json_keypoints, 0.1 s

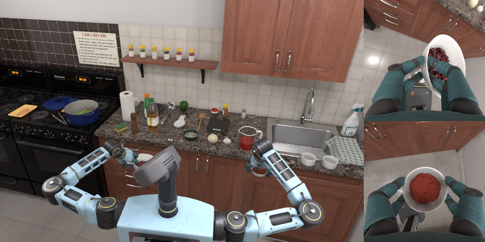R 469 -370 280, 41 -11 -91, -25 -97 0, 70, tips 19 -41 131, 19 45 131, -19 44 131, -19 -42 131. L 538 290 201, 54 -24 -80, 9 -94 34, 0, tips 18 8 130, 19 -5 129, -19 -8 129, -19 6 130. Base. Camera -594 -141 1161, 85 12 -51, 14 -99 0
{"right": {"points": [420.3, -356.5, 388.5, 480.7, -326.3, 279.7, 458.1, -412.9, 279.8], "thumb": [18.7, -41.1, 130.6], "index": [18.6, 44.6, 131.2], "middle": [-18.6, 44.1, 130.9], "ring": [-18.6, -41.5, 131.2]}, "left": {"points": [472.4, 319.2, 297.3, 538.4, 280.8, 204.3, 536.7, 299.6, 197.5], "thumb": [17.8, 8.3, 130.3], "index": [18.6, -4.6, 129.5], "middle": [-18.6, -8.4, 129.4], "ring": [-18.6, 5.9, 130.2]}, "base": [0.0, 0.0, 0.000]}

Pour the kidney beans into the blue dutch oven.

{"right": {"points": [420.6, -356.9, 388.6, 479.1, -333.6, 279.8, 460.1, -406.2, 279.8], "thumb": [18.5, -13.0, 126.3], "index": [21.6, -0.4, 119.1], "middle": [-15.6, 0.1, 117.9], "ring": [-15.6, 1.5, 118.2]}, "left": {"points": [472.2, 319.6, 298.2, 538.4, 280.5, 205.6, 536.7, 299.1, 198.6], "thumb": [18.2, -16.6, 115.3], "index": [18.6, 28.4, 104.4], "middle": [-18.6, 25.8, 104.8], "ring": [-18.6, -29.2, 103.0]}, "base": [0.9, 59.8, 0.000]}
